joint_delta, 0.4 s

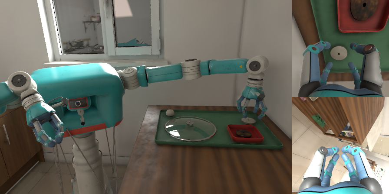R joints 83 55 -44 133 -114 90 -64, 456 -104 112, 59 32 -74, 77 -49 40, 13, tips 0 -14 123, 13 0 123, 0 13 123, -13 0 123. L joints 83 81 -65 39 -88 100 -100, 490 674 56, -1 0 -100, 22 -98 0, 66, tips 0 40 123, 41 0 123, 0 -40 123, -41 0 123. Torso joints 247. Base. Camera 1065 -44 433, -87 35 -33, 39 92 -4

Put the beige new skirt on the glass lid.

R500500500500500500500501t500500500i500500500m500500500r499500500 L463522505526518478499500t500500500i500500500m500500500r500500500 B500500500
